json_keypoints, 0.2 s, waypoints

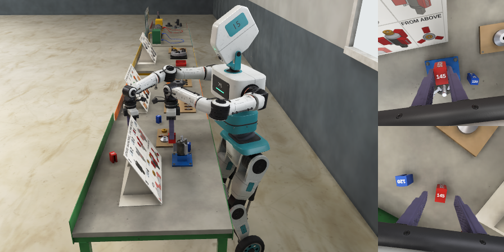R 630 -147 85, 0 -1 -100, -10 100 -1, 64. L 473 97 155, 0 0 -100, -34 -94 0, 28. Base. Camera 1010 1657 989, -34 -84 -43, -93 38 0
{"right": {"points": [630.7, -146.0, 204.6, 634.5, -188.4, 84.9, 626.5, -105.2, 84.4]}, "left": {"points": [473.2, 96.8, 275.0, 465.2, 74.9, 154.9, 481.6, 119.8, 155.1]}, "base": [0.0, 0.0, 0.000]}

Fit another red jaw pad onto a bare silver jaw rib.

{"right": {"points": [630.7, -146.1, 204.5, 634.5, -188.5, 84.8, 626.5, -105.2, 84.3]}, "left": {"points": [473.3, 97.0, 270.0, 470.0, 88.0, 149.9, 476.8, 106.8, 150.0]}}
